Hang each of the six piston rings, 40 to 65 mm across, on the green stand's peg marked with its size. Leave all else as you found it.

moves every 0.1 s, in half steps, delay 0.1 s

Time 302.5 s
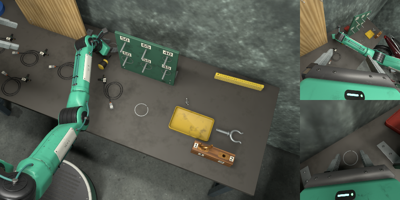C568 R450817458549573548570500429063e422771338 L374724407576564511530480407110e269756395

hold
hold
R501504494498500501495
hold
hold
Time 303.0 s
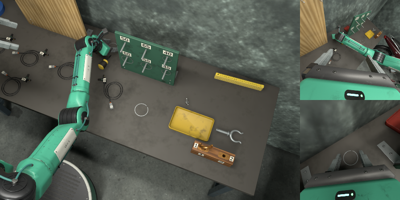C568 R450818458548573549570501429058e422771338 L374724407576564511530480407110e269757395

hold
R502504496499502498488
hold
hold
hold
R498490487503498498500
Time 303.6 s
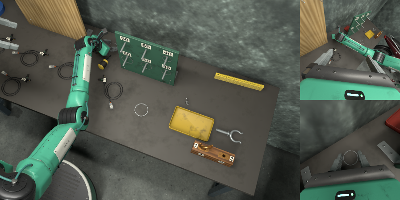C568 R450818458549572548570501428049e422770338 L374724407576564511530480407110e269757395

R495472476508494494500
R493446458517492490500
R494430439522490486500
R497424427525486484500e533570407
R501420424527486482500
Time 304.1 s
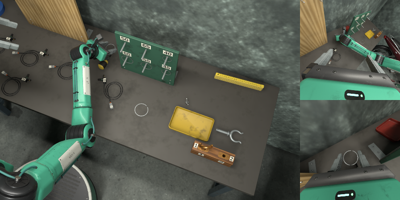C568 R448804445551559563576504435049e429788319 L374724406576564511530480407110e269756395

R507420422526486481500
R511420424526486481500
R515420424528486481500
R518418424528486481500e549518413
R522418423527486482500e550510414
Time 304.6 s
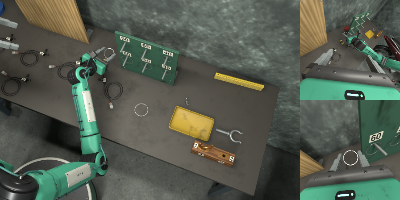C568 R451782424549532581585505447049e442797294 L374724407576564511530480407110e269757395

R525418424527486482500e553500415
R529418425527486482500e556492415
R533418430527486482500e556486418
R535424441524486482500e551482429
R533434455521488484500e543480445
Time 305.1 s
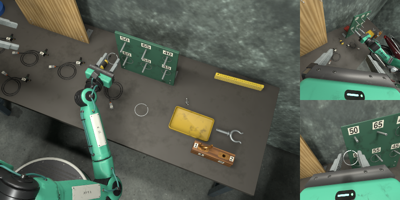C568 R459761405540504591592502460049e457794271 L375724406576564511530480407110e269757395

R530450477516492491500
R523468498511496494500
R515484506
R506494505
R501498502
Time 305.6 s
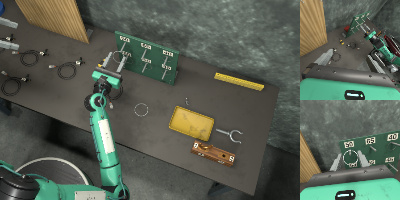C568 R464754404536495593593500464049e462791267 L375724407576564511530480407110e269757395

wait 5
R497498500
hold
hold
hold
R500500507
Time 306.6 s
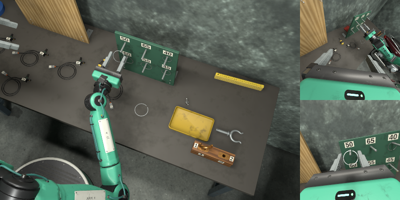C568 R464754404537495593593500463049e462791268 L375724407576564511530480407110e269757395

R503504520
R508506534
R514506542
R516508541
R514508535
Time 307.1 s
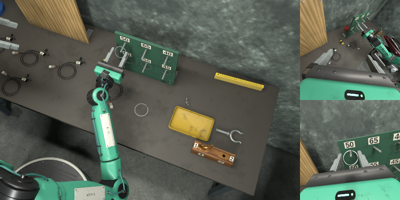C568 R467756412537495593593500463049e461791276 L375724407576564511530480407110e269757395

R510508527
R507508520
R505504514
R503502508500500500515
hold
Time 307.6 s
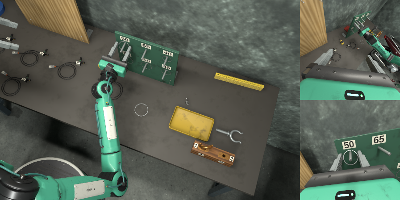C568 R469758419537494593593500463049e460791280 L375724407576564511530480407110e269757395

hold
hold
hold
hold
hold
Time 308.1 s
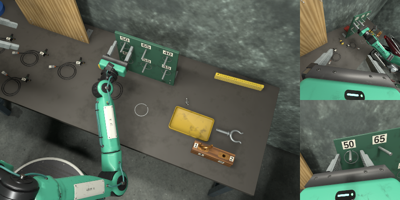C568 R469758419537495593593500463064e460791280 L375724407576564511530480407110e269757395

R495500484496500501500
R492504466491502504500e513494478
R494518439483502508500e523490455
R501532419477504510509
R511548412474504512500
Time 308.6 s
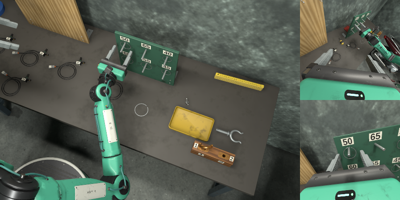C568 R469762410538505592593500462064e465788270 L374724407576564511530480407110e269757395

R522558413472504513511
R529566415471504515500
R531570419470504513509
R535574423470504513500e531460439
R536576428471506515503
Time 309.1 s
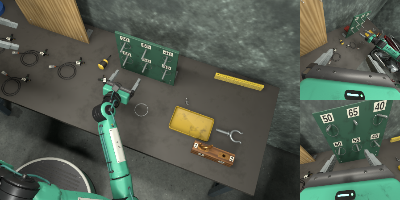C568 R475779387538534586591501459092e476778249 L375724406576564511530480407110e269757395

R535580433471506515500
R534580439471504512500
R530578447473504510500
R521570459477504510500
R512554473483502508500e502496496
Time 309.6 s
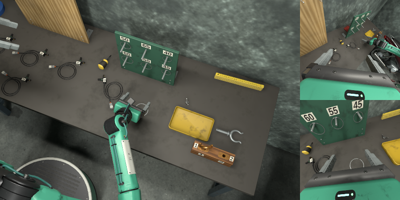C568 R485802371536559572589500455095e482768239 L375724406576564511530480407110e269757395

R506538485489502506500
R502522493
R499508498
hold
hold
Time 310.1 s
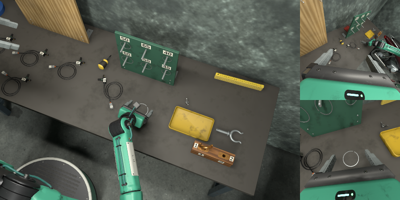C568 R486810368535565567589500454095e481769239 L375724406576564511530480407110e269757395

hold
R500508503500500500490
R498520507500500500484
R498532507
R499538506
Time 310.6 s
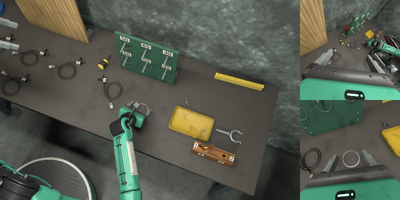C568 R486814370535565567589500454079e480771240 L375724406576564511530480407110e269757395

R500530503
R497516500
R496506498
R498506497
R498506497497498500500
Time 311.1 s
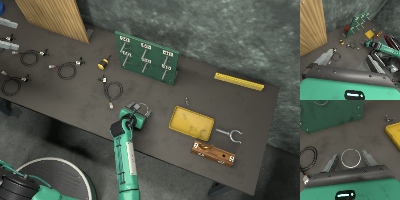C568 R487818370535565568589501454079e478773241 L375724406576564511530480406110e269757395

R498506497497498500494
hold
R498506497
hold
R498506497496500498488
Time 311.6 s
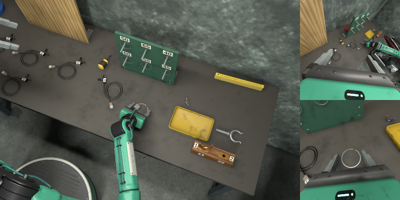C568 R487818370534565568589501454074e478773241 L374724406576564511530480407110e269757395

hold
hold
hold
R499488498503500498497
R498466501511498494500e496502491
R497436510520496490500e492504486
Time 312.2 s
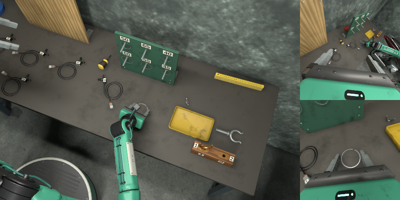C568 R486816370535563569589500454064e478773239 L375725407576564511530480407110e269757395

R495416514528496487500
R493406518531498484500
R493404520531498484500
R494404525534496485500e480522500
R493404528534496485500e475530506
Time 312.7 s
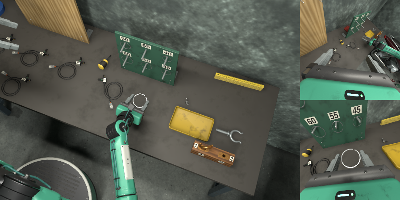C568 R485793375539538584590501457064e475776236 L375724406576564511530480407110e269756395

R493404528534496485500e472534516
R492404529534496485500e471536522
R493406533534496485500e470540533
R495410536534496485500e467542543
R498420537529496485500e466540548
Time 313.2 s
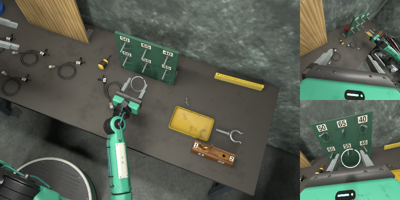C568 R484768384539504592592501461064e467785243 L375724406576564511530480407110e269757395

R498434534526498488500e467536550
R500456530518498491500e474528545
R502472523512498493500e481520537
R504486515
R500494507
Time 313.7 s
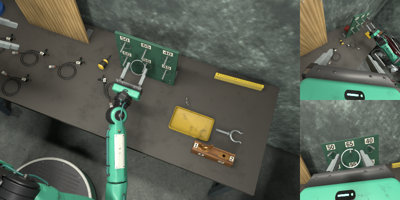C568 R485755392536484592593499463064e462791253 L375724407576564511530480407110e269757395

hold
R499498498
hold
hold
R506500511
R511504524
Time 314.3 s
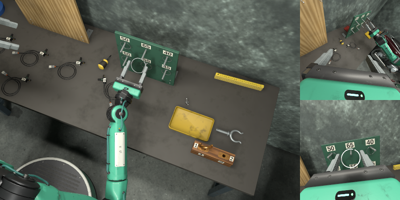C568 R485755394536484592593499463064e462791254 L375724406576564511530480407110e269757395

R515508539
R517512550
R518512547
R513512538
R510512530
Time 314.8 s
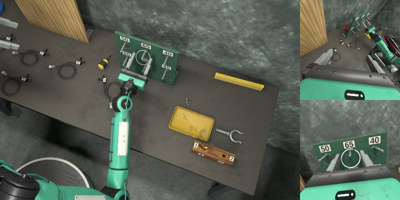C568 R490758406537484592593499463064e461792266 L375724407576564511530480407110e269757395

R507512522
R505508514
R502502509500500500515
R500498503
hold
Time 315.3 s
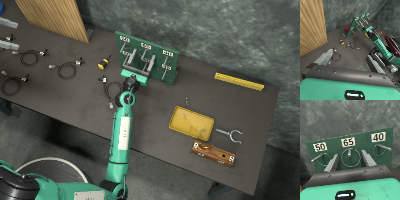C568 R492760410536484592593499463079e460792270 L375724407576564511530480407110e269757395

hold
R499498498
hold
hold
hold
R496498488497500502500
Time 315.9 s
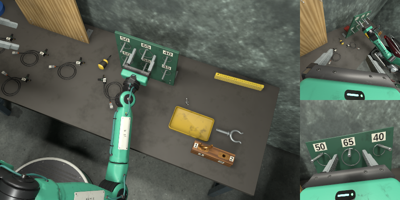C568 R492760410536484592593499463079e460792270 L375724407576564511530480407110e269757395

R491498474492500503500
R483496455485500506500e548464454
R477496440477500510500
R473496431473500511500
R471496429471500512500
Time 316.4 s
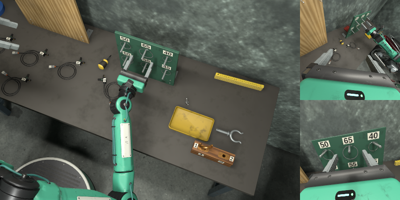C568 R487760398537502593593500463079e474781256 L375724406576564511530480407110e269757394

R469496429471500512500
R469494429471500512500
R472492433476500511500e538438461
R477492442479500508500e530448470
R481494459483500508500e523458480
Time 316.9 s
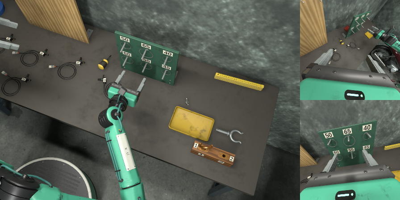C568 R479759379535528589593500463079e487762243 L375724406576564511530480407110e269757395

R487494472488500504500e514470489
R492496483494500502500
R496496491
hold
R498498497
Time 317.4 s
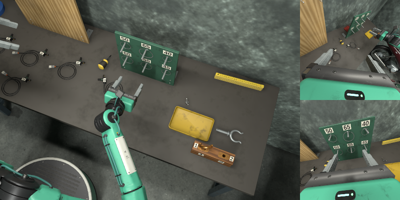C568 R478759375535534587593500463079e489758241 L375724406576564511530480407110e269756394

hold
hold
hold
hold
hold
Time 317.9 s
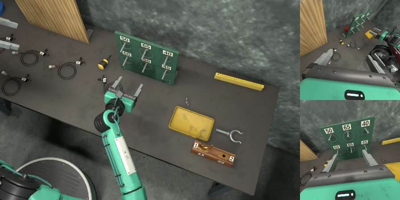C568 R478759375535534587593500463079e489758240 L375724406576564511530480407110e269756394

hold
hold
hold
hold
hold
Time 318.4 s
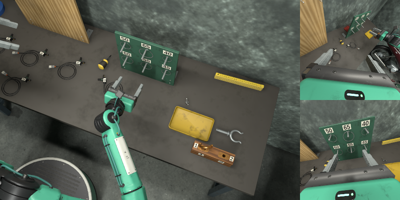C568 R478759375535534587593500463079e489758240 L375724406576564511530480407110e269756394

done
